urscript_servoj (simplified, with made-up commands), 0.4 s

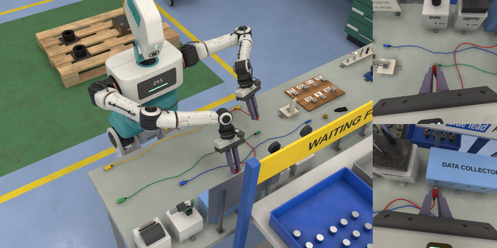R joints 98 -12 -102 56 -100 75 -106, 596 100 52, 42 -2 -91, -6 -100 0, 17. L joints 122 83 -113 130 77 -80 58, 428 362 96, 42 7 -90, 18 -98 0, 12. Torso joints 309. Base. Camera 1343 -674 1412, -58 40 -71, 58 82 -1
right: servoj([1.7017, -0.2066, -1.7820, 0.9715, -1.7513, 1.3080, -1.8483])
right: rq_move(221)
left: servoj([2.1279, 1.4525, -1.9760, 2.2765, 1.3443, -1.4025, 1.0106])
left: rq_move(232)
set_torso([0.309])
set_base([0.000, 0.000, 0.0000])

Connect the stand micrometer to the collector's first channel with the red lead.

right: servoj([1.6947, -0.2226, -1.7804, 0.9234, -1.7470, 1.3035, -1.8794])
right: rq_move(255)
left: rq_move(255)
set_base([0.000, 0.000, 0.0003])
